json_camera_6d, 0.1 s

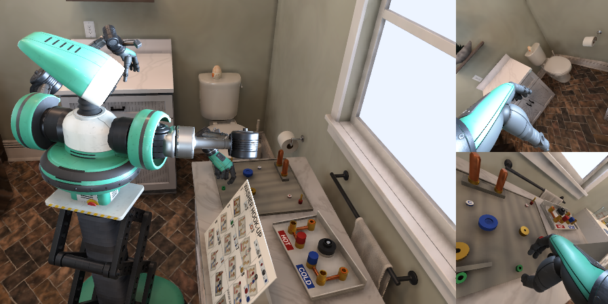R -17 116 1635, -5 83 55, 89 29 -36, 42, tips 15 18 124, 23 75 126, 6 75 126, -10 40 66, -21 39 59. L -423 -340 1623, -4 83 56, -22 54 -81, 96, tips 15 12 123, 21 -106 124, 4 -106 125, -13 -107 122, -28 -104 102. Base. Camera 1884, 4 -83 -56
{"right": {"position": [-0.017, 0.116, 1.635], "rotation": [0.461, -0.475, 0.750, 0.886, 0.291, -0.361], "gripper": 0.042, "thumb": [0.015, 0.018, 0.124], "index": [0.023, 0.075, 0.126], "middle": [0.006, 0.075, 0.126], "ring": [-0.010, 0.040, 0.066], "little": [-0.021, 0.039, 0.059]}, "left": {"position": [-0.423, -0.340, 1.623], "rotation": [0.974, 0.160, -0.162, -0.223, 0.536, -0.814], "gripper": 0.096, "thumb": [0.015, 0.012, 0.123], "index": [0.021, -0.106, 0.124], "middle": [0.004, -0.106, 0.125], "ring": [-0.013, -0.107, 0.122], "little": [-0.028, -0.104, 0.102]}, "base": [0.000, 0.000, 0.000]}

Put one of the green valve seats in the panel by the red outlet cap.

{"right": {"position": [-0.016, 0.114, 1.638], "rotation": [0.365, -0.503, 0.783, 0.930, 0.238, -0.280], "gripper": 0.030, "thumb": [0.015, 0.023, 0.124], "index": [0.023, 0.069, 0.126], "middle": [0.006, 0.070, 0.126], "ring": [-0.010, 0.040, 0.066], "little": [-0.021, 0.039, 0.059]}, "left": {"position": [-0.423, -0.340, 1.623], "rotation": [0.974, 0.160, -0.162, -0.223, 0.537, -0.814], "gripper": 0.096, "thumb": [0.015, 0.012, 0.123], "index": [0.021, -0.106, 0.124], "middle": [0.004, -0.106, 0.125], "ring": [-0.013, -0.107, 0.122], "little": [-0.028, -0.104, 0.102]}, "base": [0.000, 0.000, 0.000]}
